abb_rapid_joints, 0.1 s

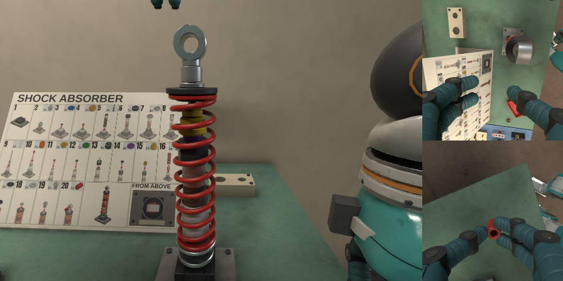R joints 98 23 -91 96 -95 73 68, 375 57 61, 1 -1 -100, -90 -44 -1, 7, tips 0 -14 145, 12 9 147, -12 11 146. L joints 109 94 -58 125 -60 109 -75, 316 301 394, 8 10 -99, -72 -69 -13, 33, tips 0 26 145, 12 -24 146, -12 -24 146. Torso joints 472. Base. Head 46 17. Camera 173 67 289, 67 69 -29, 72 -70 0
T_ROB_R: MoveAbsJ [97.9,22.9,-90.7,96.3,-94.6,73.1,68.3], vmax, fine, tool0;
T_ROB_R: g_MoveTo 6.9;
T_ROB_R: Set_thumb [0.0,-13.7,145.1];
T_ROB_R: Set_index [11.5,9.3,146.5];
T_ROB_R: Set_middle [-11.5,11.3,146.4];
T_ROB_L: MoveAbsJ [109.2,94.3,-57.9,124.9,-60.4,109.2,-75.3], vmax, fine, tool0;
T_ROB_L: g_MoveTo 33.1;
T_ROB_L: Set_thumb [0.0,25.9,145.4];
T_ROB_L: Set_index [11.5,-24.5,146.4];
T_ROB_L: Set_middle [-11.5,-24.3,146.2];
Set_torso [472.1];
Set_base [0.0,0.0,0.0];
Set_head [45.9,16.8];

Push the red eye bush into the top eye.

T_ROB_R: MoveAbsJ [97.9,23.2,-90.8,96.8,-94.7,73.0,68.5], vmax, fine, tool0;
T_ROB_R: g_MoveTo 0.0;
T_ROB_R: Set_thumb [0.0,-5.8,142.1];
T_ROB_R: Set_index [11.5,3.8,144.7];
T_ROB_R: Set_middle [-11.5,5.5,144.3];
T_ROB_L: MoveAbsJ [109.5,94.1,-57.8,125.1,-60.2,109.3,-74.8], vmax, fine, tool0;
T_ROB_L: Set_thumb [0.0,26.0,145.6];
T_ROB_L: Set_index [11.5,-24.9,146.7];
T_ROB_L: Set_middle [-11.5,-24.8,146.4];
Set_base [-3.1,-5.3,1.1];
Set_head [45.8,16.8];
